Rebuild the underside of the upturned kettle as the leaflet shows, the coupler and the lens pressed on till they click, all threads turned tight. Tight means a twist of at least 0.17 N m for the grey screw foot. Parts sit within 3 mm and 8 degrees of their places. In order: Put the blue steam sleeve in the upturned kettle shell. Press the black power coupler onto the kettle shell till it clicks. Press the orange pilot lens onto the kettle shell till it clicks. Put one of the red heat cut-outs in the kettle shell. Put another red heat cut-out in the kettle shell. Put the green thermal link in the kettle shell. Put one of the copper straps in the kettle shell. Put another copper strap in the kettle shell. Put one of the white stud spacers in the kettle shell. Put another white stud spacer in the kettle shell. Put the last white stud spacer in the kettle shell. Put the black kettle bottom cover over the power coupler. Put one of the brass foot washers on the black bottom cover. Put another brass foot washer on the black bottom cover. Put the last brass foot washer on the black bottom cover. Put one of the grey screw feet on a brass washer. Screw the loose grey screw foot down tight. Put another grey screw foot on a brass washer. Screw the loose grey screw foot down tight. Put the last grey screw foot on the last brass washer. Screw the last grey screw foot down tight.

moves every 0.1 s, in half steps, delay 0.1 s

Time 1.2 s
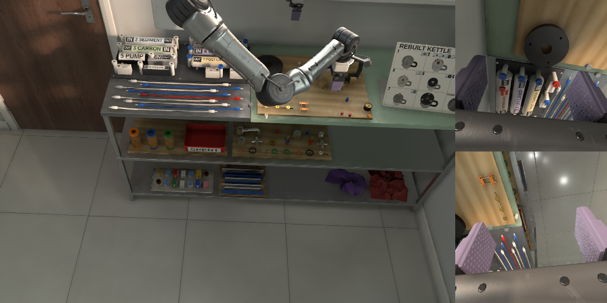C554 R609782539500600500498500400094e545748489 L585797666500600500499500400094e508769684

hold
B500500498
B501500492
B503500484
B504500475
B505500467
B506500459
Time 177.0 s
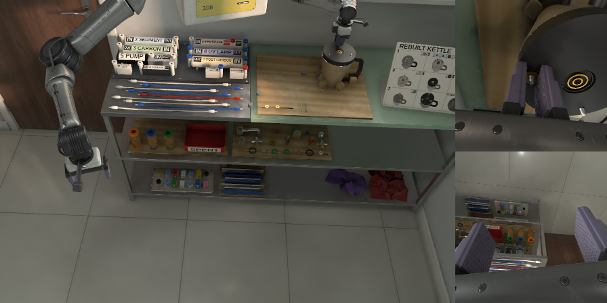C554 R401782425500600500403500474094e376729502 L639821643500600500496500400014e561755654

hold
L497480498500500500507
L489462491
L465462470
L440478446500500500514
L420492429
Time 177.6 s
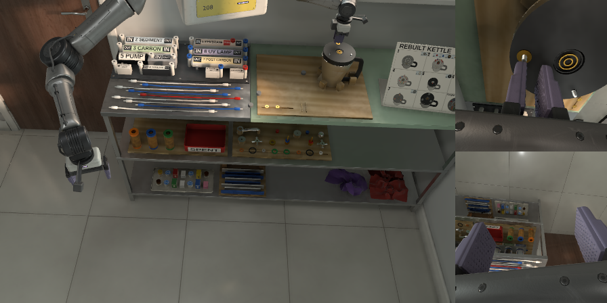C554 R402782425500600500403500474094e376729502 L635815638500600500496500400018e557754655

L415498425
L416506424
L416516424
L418530428
L420542432
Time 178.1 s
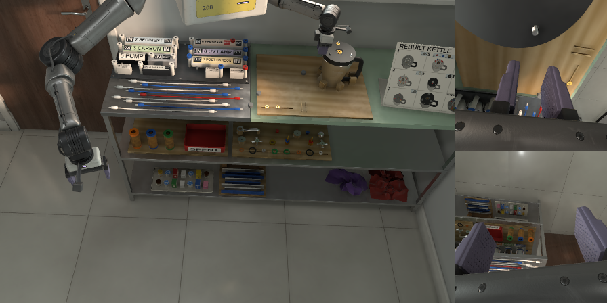C554 R401782425500600500403500474094e376729502 L613816619500600500496500400028e540756650

L428556434e450514463
L432564436e473500487
L434570440e488496500
L433570445e496498499
L433570442e499504494
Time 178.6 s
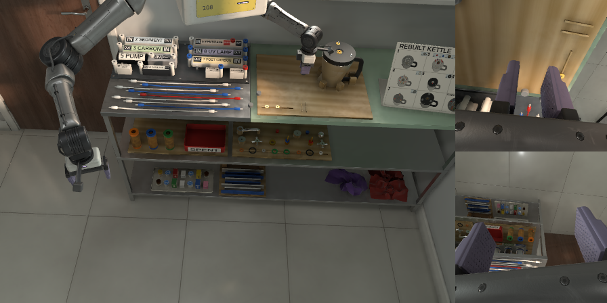C554 R401782425500600500403500474094e376729502 L593833602500600500496501400028e529759644

L433570442e502510489
L434572440e507516486
L434570440e511520483
L437566442500498500500e508522477
L441562447e507524474
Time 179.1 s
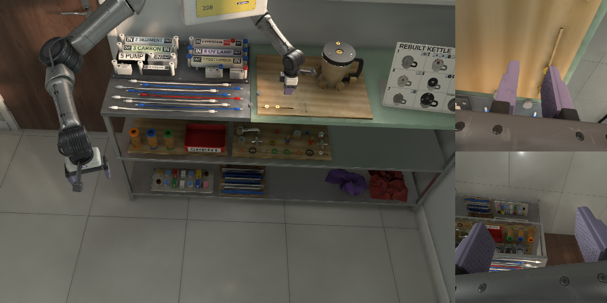C554 R401782425500600500403500474094e376729502 L577850588500600500496500400028e530762641

L454550458e513520480
L468534472e509514487
L484516487
hold
hold
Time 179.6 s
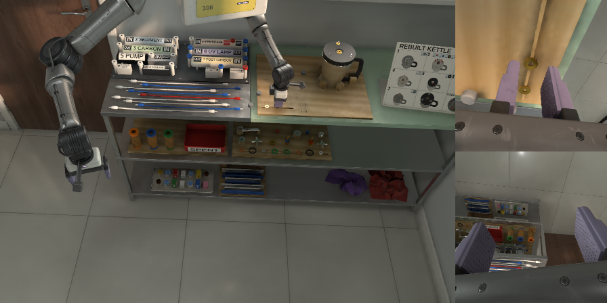C554 R401782425500600500403500474094e376729502 L568860580500600501497501400028e532766636

hold
hold
hold
L503514502
L502528504
L503532502
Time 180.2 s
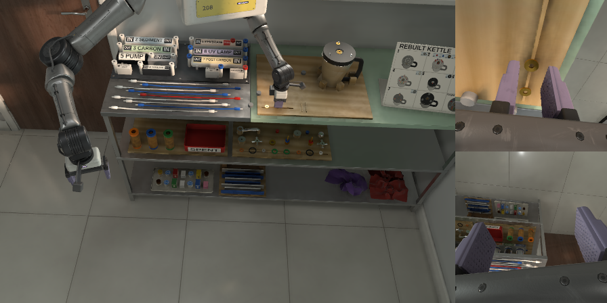C554 R401782425500600500403500474094e376729502 L568861580500600501497501400028e532766636

L502524501
L500514500
L500506500
hold
hold
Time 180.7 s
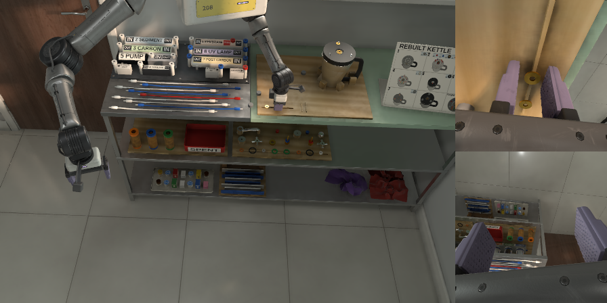C554 R401782425500600500403500474094e376729502 L569866581500600500497500400028e533768633

L500500500500500500486
hold
hold
hold
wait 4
L502480501
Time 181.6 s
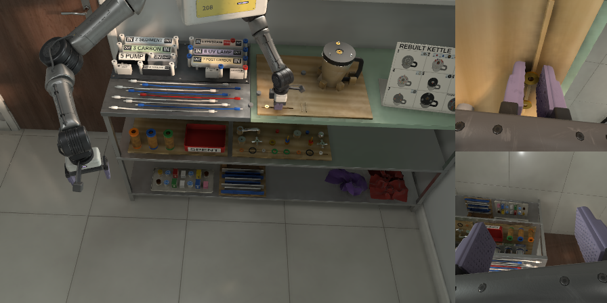C554 R401782425500600500403500474094e376729502 L569866581500600500497500400017e533768633

L503460502
L514442511
L526432522500496500500
L545428534500494500500
L560432544500492500500
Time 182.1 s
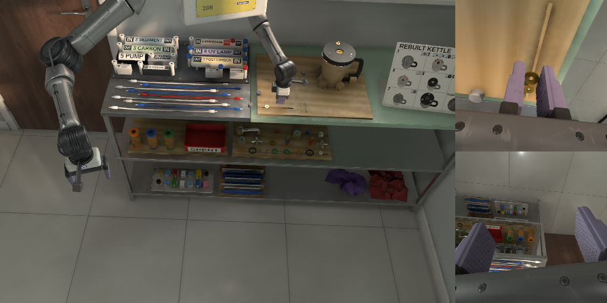C554 R401782425500600500403500474094e376729502 L571855583500600500498500400017e532764639

L568434549500492500500
L570434550500492500500
L568432549500492500500
L568434549500492500500
L568434549500492500500
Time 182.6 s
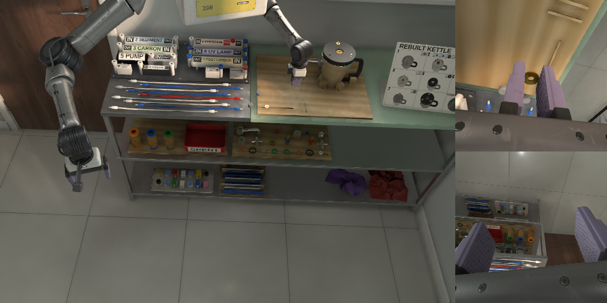C554 R401782425500600500403500474094e376729502 L588837594500600500505500400017e540756650

L568434549500490500500
L570434550500490500500e529470529
L572438551500492500500e506492506
L575446554500492500500e491518485
L574458555500490500500e502524482
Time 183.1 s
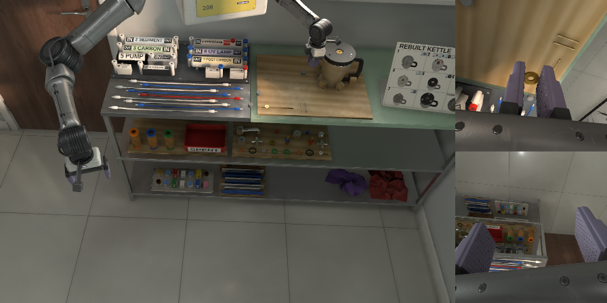C554 R401782425500600500403500474094e376729502 L606820607500600500513500401017e547749658

L577474557501490498500e528510497
L574490555501490498500e543500507
L556504542e537500505
L534510525500496500500
L514510511
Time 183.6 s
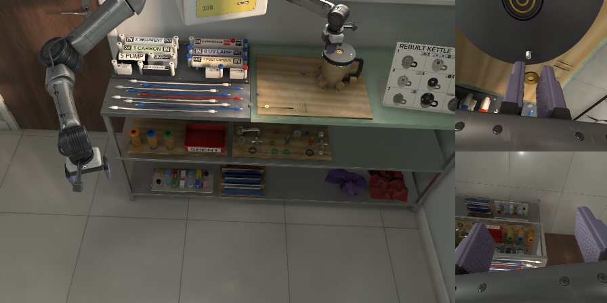C554 R401782425500600500403500474094e376729502 L624814621500600500521500402017e553752657

hold
hold
hold
hold
L500504500
L500508500
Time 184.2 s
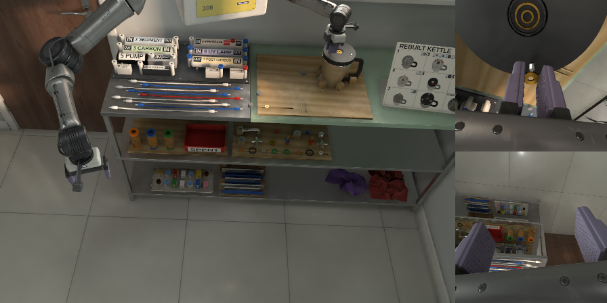C554 R401782425500600500403500474094e376729502 L626816622500600500521500402017e554752657

L499510497
L499510497
L500510500
hold
L500504500
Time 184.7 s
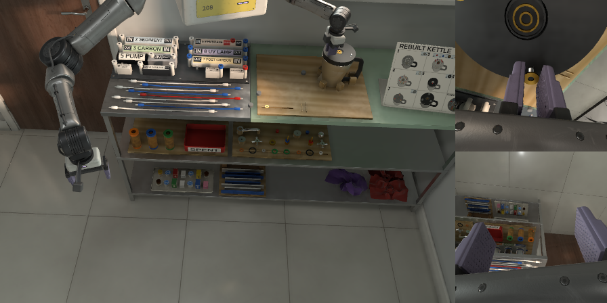C554 R401782425500600500403500474094e376729502 L626818622500600500521500402017e554753656

L500504500
L500506500
L499508502
L500510500
L500510500
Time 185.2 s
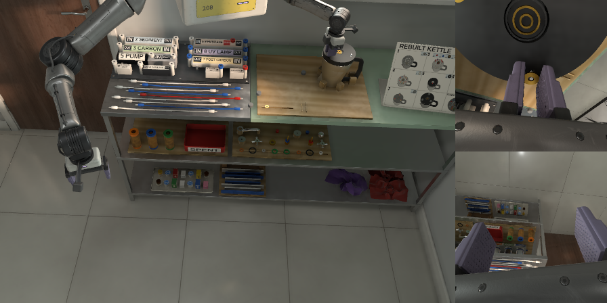C554 R401782425500600500403500474094e376729502 L626820622500600500521500402017e554754656

L502510501
L501508503
hold
L500502500500500500510
L500502500502500501504
hold
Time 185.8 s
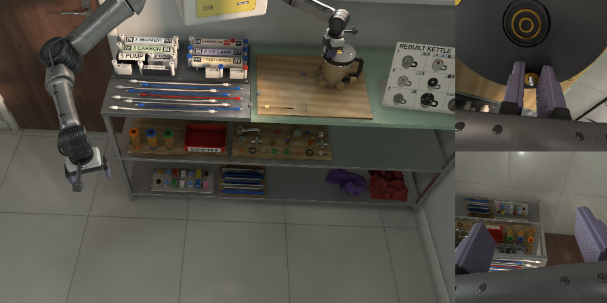C554 R401782425500600500403500474094e376729502 L626821622500600500521500402017e554754655

hold
hold
hold
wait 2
L497482498
L490462493
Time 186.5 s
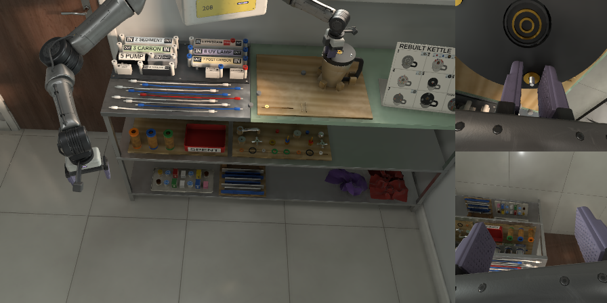C554 R401782425500600500403500474094e376729502 L626821622500600500521501402021e555754655

L464458479500504500500
L436472463500506500507e445498493
L412498448500508500500e426510478
L407518444500510500500e425512473
L412538445500510500500
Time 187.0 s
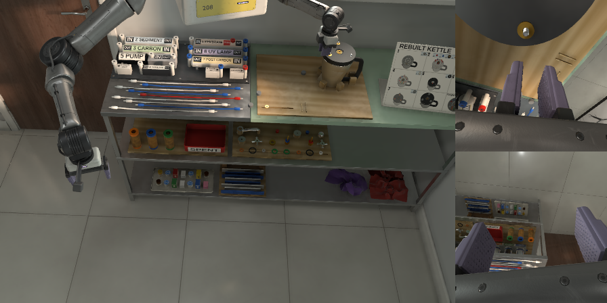C554 R401782425500600500403500474094e376729502 L615815615500600501518501402021e544753654

L417550448500508500500
L418560449499508502500
L419566452499508502500e458504477
L421568453500508500500e476498489
L422566454500508500500e491498499
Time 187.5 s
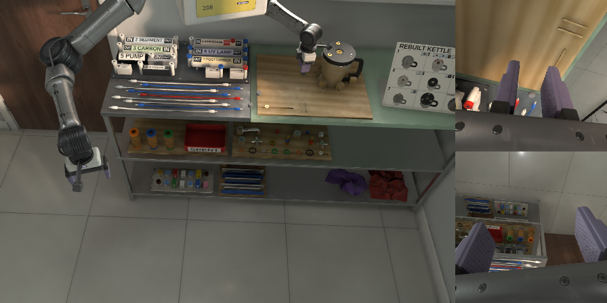C554 R401782425500600500403500474094e376729502 L590830601500600500509500400028e528756646

L422566454500508500500e491504492
L422566454498508499500e497508491
L420566450497508501500e505512489
L422566454499508502500e510518488
L427564455500508500500e517522485
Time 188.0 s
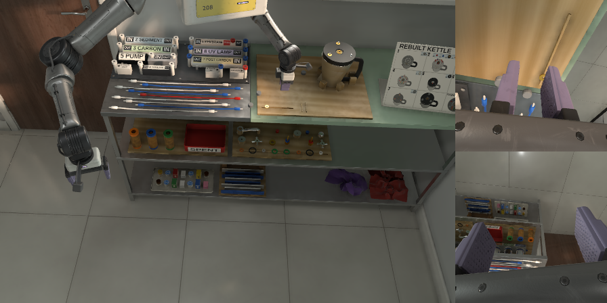C554 R401782425500600500403500474094e376729502 L572845590500600500503500400028e528757645

L429560459500508500500e508524477
L445546467e509520479
L462530478500502500500e514514490
L483514489500502500500
hold
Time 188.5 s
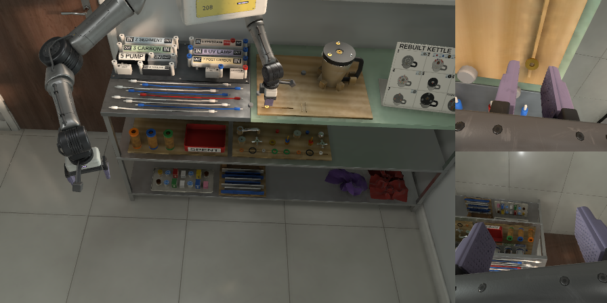C554 R401782425500600500403500474094e376729502 L556859581500600500497500400028e530762640

L500502500
hold
L502502501
L502514501
L502528504
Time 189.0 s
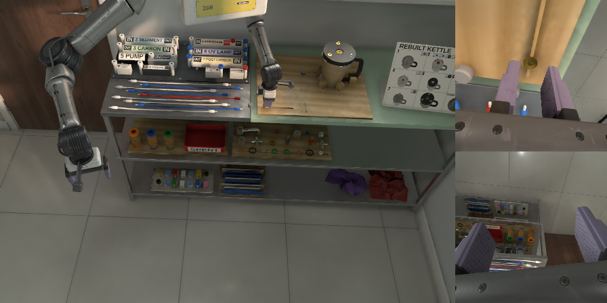C554 R401782425500600500403500474094e376729502 L556860580500600500497500400028e531763640

L503530502
L502524501
L500514500
L500506500
L500502500
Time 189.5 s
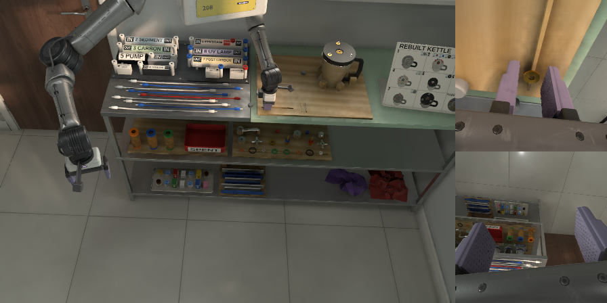C554 R401782425500600500403500474094e376729502 L556866581500600500497500400028e533765637

L500500500500500500486
hold
hold
hold
hold
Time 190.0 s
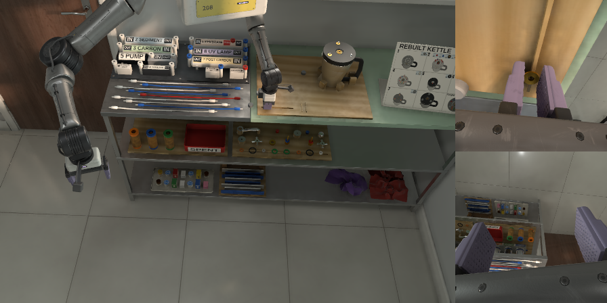C554 R401782425500600500403500474094e376729502 L556866581500600500497500400018e533765637

hold
L500480500
L505460503
L521442511500498500500
L543434518500496500500
L565436528500496500500
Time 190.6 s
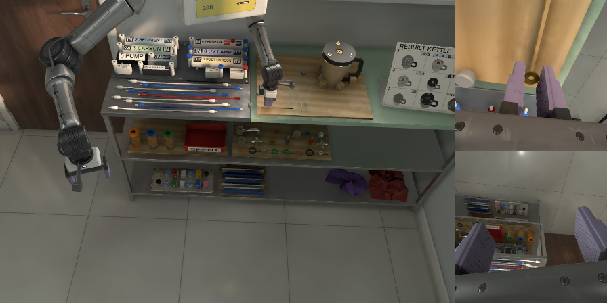C554 R401782425500600500403500474094e376729502 L558859582500600500497500400017e532762641

L581442534500494500500e552476545
L589446539500492500500
L594446539500492500500
L591446540500494500500
L589446539500494500500
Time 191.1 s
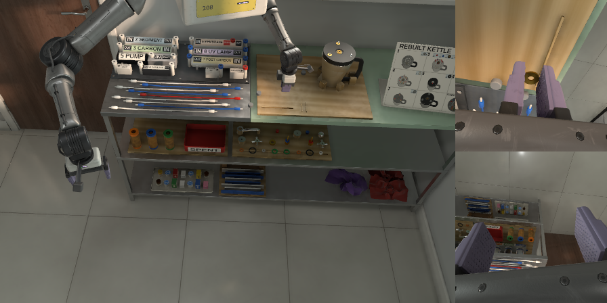C554 R401782425500600500403500474094e376729502 L578843590500600500503500400017e544756652

L589448539500494500500
L589448539500492500500
L589446539500492500500
L590446537500494500500
L592448538501494498500e530486510
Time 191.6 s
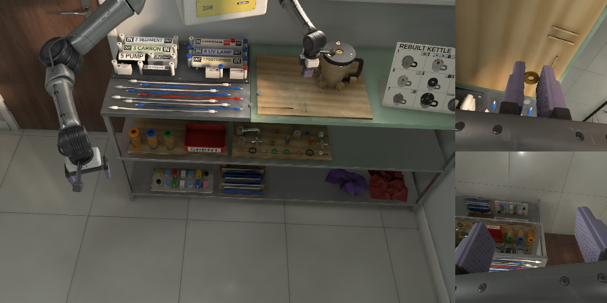C554 R401782425500600500403500474094e376729502 L601829600500600500509500400017e558748660

L592448538501494498500e501512491
L589454539500492500500e489534476
L593460541500492500500e501540469
L598470544500492500500e530526476
L599480543500492500500
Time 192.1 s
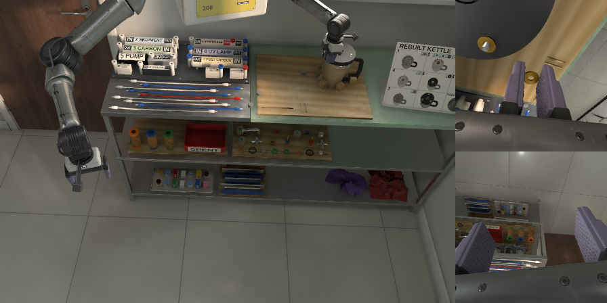C554 R401782425500600500403500474094e376729502 L627816611500600500516500401017e563752657

L599490543501492498500
L591498540501494498500
L567506529501496498500
L543510518500496500500
L519510508
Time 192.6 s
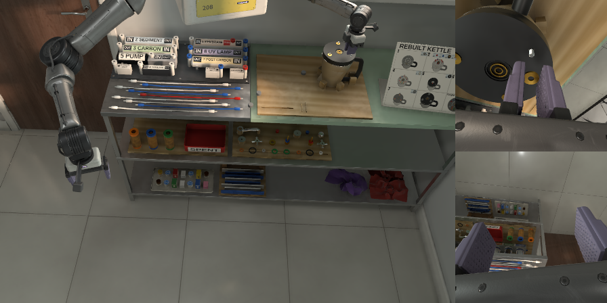C554 R401782425500600500403500474094e376729502 L648814620500600500521500402017e576751655

hold
hold
hold
L500502500
L500506500
L500510500
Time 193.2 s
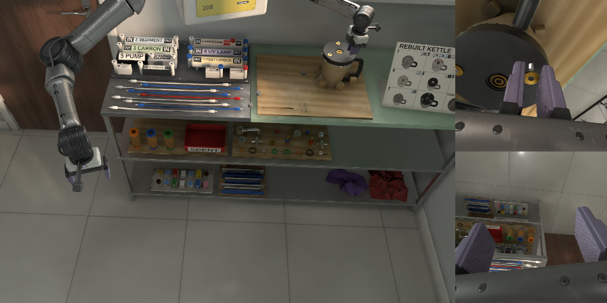C554 R401782425500600500403500474094e376729502 L651816621500600500522500402017e578751654

L498512499
L498512499
L500512500
L502512501
L500512500
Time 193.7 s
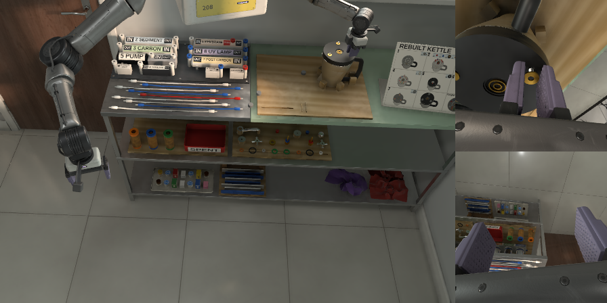C554 R401782425500600500403500474094e376729502 L650818621500600500522500402017e578752654

L501512498
L500512500
L502508501
L500504500
L500502500502500501510
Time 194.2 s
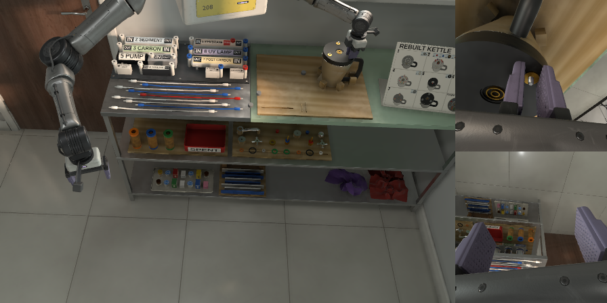C554 R401782425500600500403500474094e376729502 L651821621500600500522500402017e578754653

L500502500502500501504
hold
hold
hold
hold
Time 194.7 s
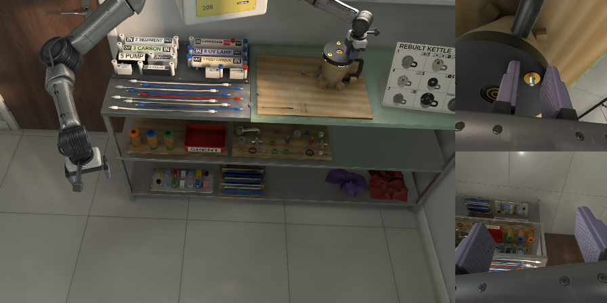C554 R401782425500600500403500474094e376729502 L651821621499600500522500402023e579754652

hold
hold
L497484501
L491466503500494500500
L467460514500478500500
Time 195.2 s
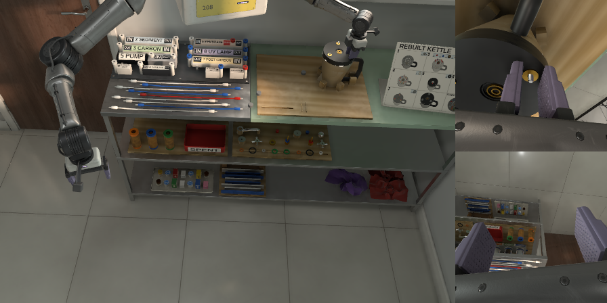C554 R401782425500600500403500474094e376729502 L650819621499600500522500403021e578753653

L444468523500464500500
L455484518500470500500e454488520
Le494472524
L502498501500498500513e517464525
L472498513500480500500e470496506
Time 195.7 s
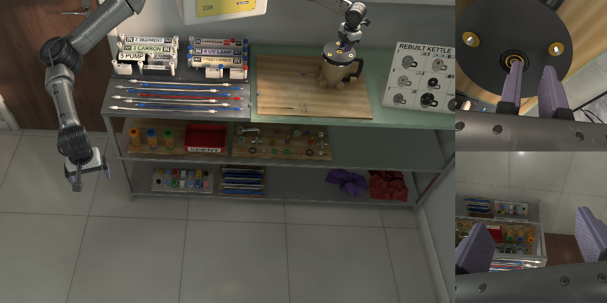C554 R401782425500600500403500474094e376729502 L643814624500600500541500409021e570750658

L432500527500454500500e404534483
L402504537498436499500e370538473
L397504540500432500500e370520475
L401504543500432500500
L403510539500434500500
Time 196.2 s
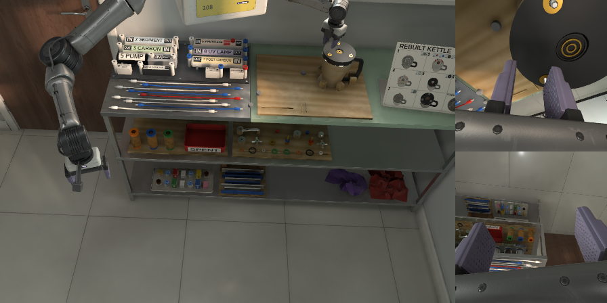C554 R401782425500600500403500474094e376729502 L623814632500600500577500436034e549753655

L413532534500442500500
L431562529500452500500e434512462
L457586518500470500500e472518470
L480600509502486501500e500526474
L494604501
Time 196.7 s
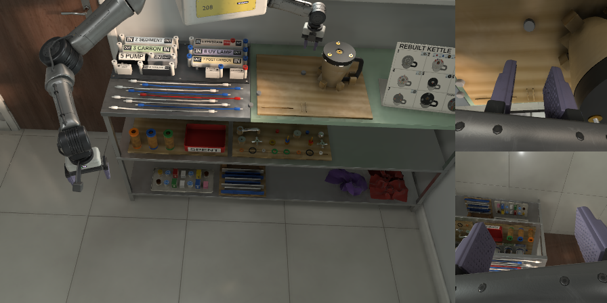C554 R401782425500600500403500474094e376729502 L606828640500600500596500472034e528755647

L500606500
L500602500
L500596500
L500578500
L500556500
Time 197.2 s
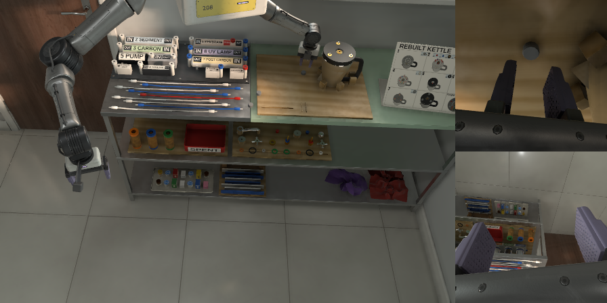C554 R401782425500600500403500474094e376729502 L606856640500600500596500473034e537766638

L500530500
hold
hold
hold
hold
L499510502
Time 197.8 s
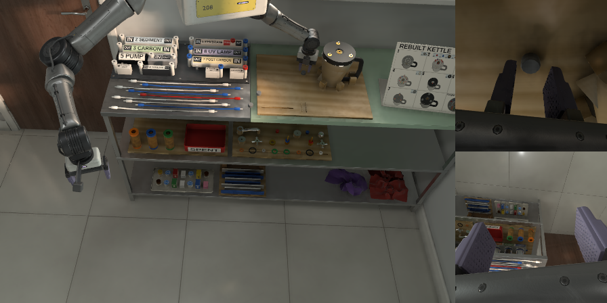C554 R401782425500600500403500474094e376729502 L606860640500600500596500473034e538767637

L501520503
L502524501
L500522500
L499520502
L500516500
